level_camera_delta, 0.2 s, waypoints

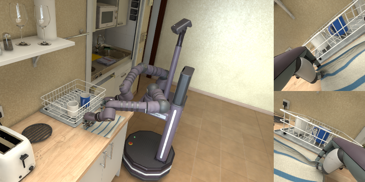R -144 906 1240, -38 92 -14, -87 -30 38, 0, tips 10 35 139, 15 46 142, 7 37 66, -9 36 58, -23 35 52. L -227 904 1040, -32 94 12, 86 34 -37, 0, tips 13 -34 140, 15 -45 142, 7 -37 66, -10 -37 57, -23 -35 52. Camera 933, 7 48 87, 99 -15 0

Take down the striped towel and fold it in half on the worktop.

R507493497500500500500t506516495i503482490m500500501r500499500l500500500 L504497500500500500500t504482494i504519490m500500500r500500500l500500501
